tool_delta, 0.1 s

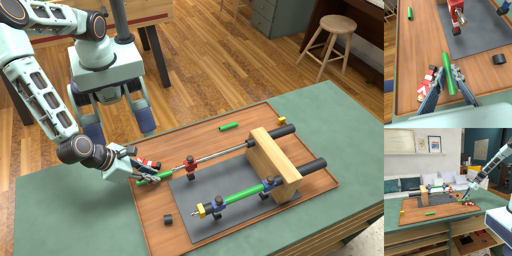R -142 751 457, 57 80 20, 35 -1 -94, 18. Base. Camera 1592, -1 75 66, 100 2 0

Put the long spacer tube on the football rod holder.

R511510469495500495492 B500500500
